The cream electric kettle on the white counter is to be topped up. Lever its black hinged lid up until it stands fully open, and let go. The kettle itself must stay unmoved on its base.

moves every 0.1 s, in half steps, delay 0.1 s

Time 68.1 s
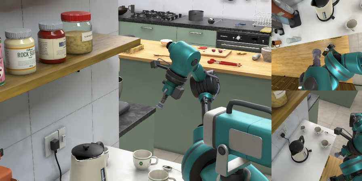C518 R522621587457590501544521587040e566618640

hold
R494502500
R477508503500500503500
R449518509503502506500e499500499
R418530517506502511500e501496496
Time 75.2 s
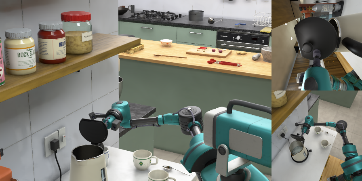C518 R470664638460511409487598518000e557662661

R503502508
R506500514
R511494520504500499500
R519490530508500497500
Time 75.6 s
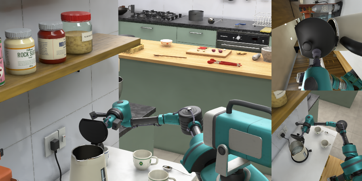C518 R471664641460513409488597519040e558662661

R528478542513500496500
R537466548514500494500
R541456547517500494500
R540452539517500494500
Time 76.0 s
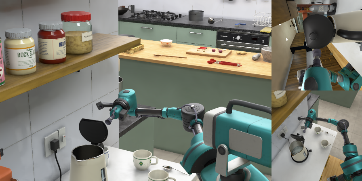C518 R479657651461524411491595530040e560658661

R533460530514500494500
R524470518508500497500
R513484510504498499500
hold
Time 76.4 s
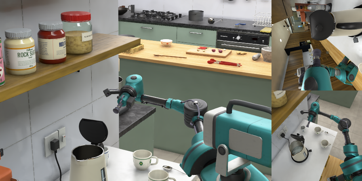C518 R484650656462532413494593537040e561654660

hold
hold
hold
R500500500
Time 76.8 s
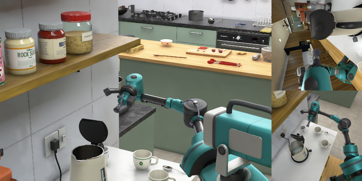C518 R484650656462532413494593537040e561654660

hold
hold
hold
hold
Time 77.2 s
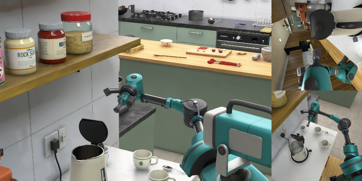C518 R484650656462532413494593537040e561654660

done
